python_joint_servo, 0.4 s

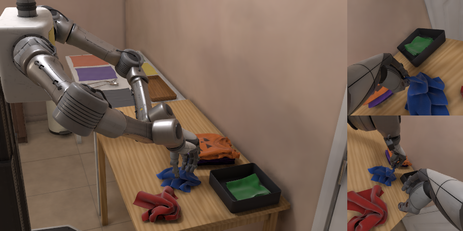R joints 44 87 -79 121 53 -22 24, 532 -365 962, 0 0 -100, 77 64 0, 35, tips 14 25 134, 25 76 135, 7 77 135, -11 77 131. L joints 66 5 -94 77 26 -70 101, 615 -171 872, 1 0 -100, -100 8 -1, 0, tips 18 -47 132, 24 -60 135, 6 -61 135, -11 -58 131. Torso joints 848. Base. Camera 203 -1481 1747, 23 87 -44, 97 -24 4
right.servo_j([0.773, 1.517, -1.378, 2.118, 0.928, -0.379, 0.426])
right.gripper.move(0.035)
right.move_thumb(0.014, 0.025, 0.134)
right.move_index(0.025, 0.076, 0.135)
right.move_middle(0.007, 0.077, 0.135)
right.move_ring(-0.011, 0.077, 0.131)
left.servo_j([1.155, 0.094, -1.647, 1.339, 0.462, -1.229, 1.760])
left.gripper.move(0.000)
left.move_thumb(0.018, -0.047, 0.132)
left.move_index(0.024, -0.060, 0.135)
left.move_middle(0.006, -0.061, 0.135)
left.move_ring(-0.011, -0.058, 0.131)
torso.move(0.848)
base.move(0.000, 0.000, 0.000)

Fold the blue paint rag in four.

right.servo_j([0.772, 1.517, -1.378, 2.119, 0.926, -0.380, 0.427])
left.servo_j([1.183, 0.175, -1.637, 1.515, 0.463, -1.309, 1.780])
left.move_thumb(0.019, -0.059, 0.127)
left.move_index(0.023, -0.052, 0.132)
left.move_middle(0.006, -0.057, 0.133)
left.move_ring(-0.012, -0.058, 0.131)
